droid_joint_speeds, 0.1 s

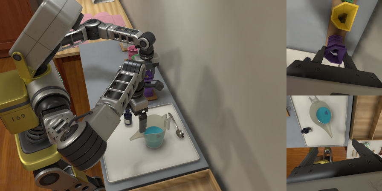R joints -4 123 27 127 -51 86 -135, 295 -275 1122, 0 0 -100, 0 -100 0, 110. L joints 90 14 -85 73 88 -94 -43, 512 44 986, 0 0 -100, 98 -20 0, 53. Torso joints 418. Base. Camera 45 -815 1806, 33 63 -70, 89 -46 1

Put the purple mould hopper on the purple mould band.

[0.00, 0.00, 0.00, 0.00, 0.00, 0.00, 0.00, 0.00, -0.04, 0.00, -0.02, 0.00, -0.03, 0.04, 0.00, 0.61, -0.001, 0.000, 0.000, 0.00]
